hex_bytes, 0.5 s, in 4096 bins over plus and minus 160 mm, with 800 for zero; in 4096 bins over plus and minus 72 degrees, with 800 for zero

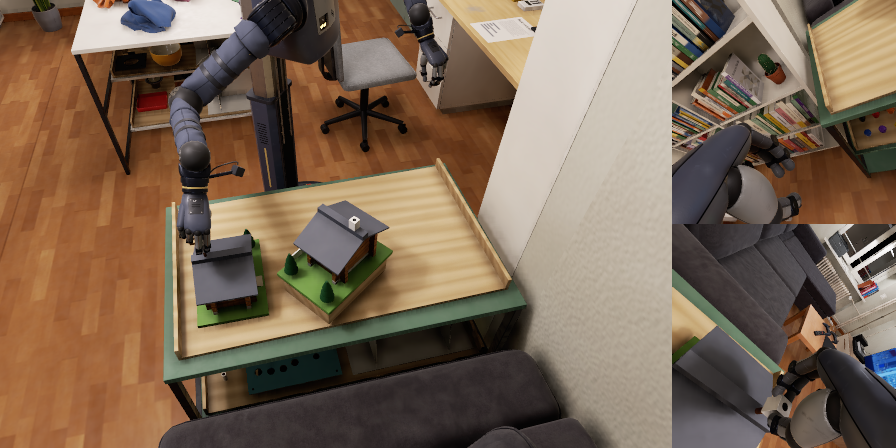R -340 922 769, -20 98 -5, 20 -1 -98, 15, tips 15 31 124, 24 62 125, 7 61 125, -10 42 56, -22 41 52. L 327 927 1528, 0 100 0, -57 0 82, 24, tips 15 -27 124, 24 -66 125, 6 -66 125, -10 -40 66, -21 -39 60. Base. Camera 1144, 0 74 67, 100 1 0

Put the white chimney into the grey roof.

80A7F88177F67F87ECFED800800800800800800800800800800800800800800800800800800800800800BFF800800800800800800800800800800800800800800800800800800
